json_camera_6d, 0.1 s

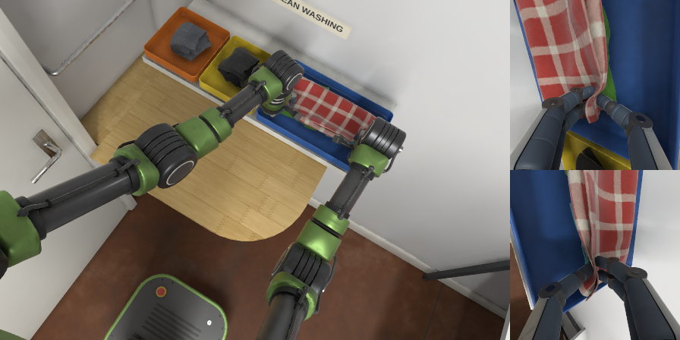R 297 -77 1025, 19 -31 93, 37 -86 -36, 0, tips 0 -10 146, 12 7 148, -12 8 148. L 93 -196 1078, 32 -6 94, -65 71 27, 0, tips 0 9 146, 12 -8 148, -12 -6 147. Base. Camera 1284, 11 -36 -93
{"right": {"position": [0.297, -0.077, 1.025], "rotation": [-0.908, -0.417, 0.048, 0.374, -0.856, -0.357], "gripper": 0.000, "thumb": [0.000, -0.010, 0.146], "index": [0.012, 0.007, 0.148], "middle": [-0.012, 0.008, 0.148]}, "left": {"position": [0.093, -0.196, 1.078], "rotation": [0.689, 0.700, -0.188, -0.649, 0.712, 0.268], "gripper": 0.000, "thumb": [0.000, 0.009, 0.146], "index": [0.012, -0.008, 0.148], "middle": [-0.012, -0.006, 0.147]}, "base": [0.000, 0.000, 0.000]}

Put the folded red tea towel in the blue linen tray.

{"right": {"position": [0.297, -0.077, 1.025], "rotation": [-0.908, -0.417, 0.049, 0.374, -0.856, -0.356], "gripper": 0.000, "thumb": [0.000, 0.011, 0.136], "index": [0.012, -0.009, 0.140], "middle": [-0.012, -0.008, 0.141]}, "left": {"position": [0.091, -0.198, 1.082], "rotation": [0.690, 0.699, -0.187, -0.650, 0.712, 0.265], "gripper": 0.000, "thumb": [0.000, -0.008, 0.138], "index": [0.012, 0.007, 0.141], "middle": [-0.012, 0.007, 0.141]}, "base": [0.000, 0.000, 0.000]}
